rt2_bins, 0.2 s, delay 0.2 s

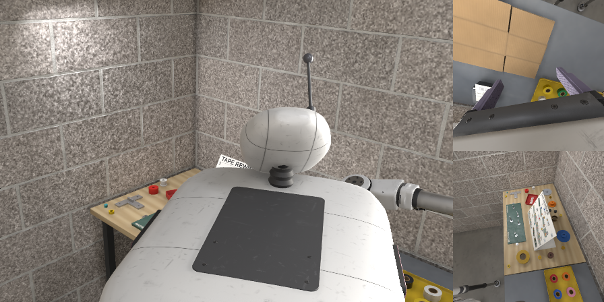R 383 -517 260, 0 0 -100, 0 100 0, 110. Base. Camera -688 -71 996, 91 20 -36, 23 -97 3

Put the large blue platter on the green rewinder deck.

0 128 128 128 128 128 128 0 144 160 121
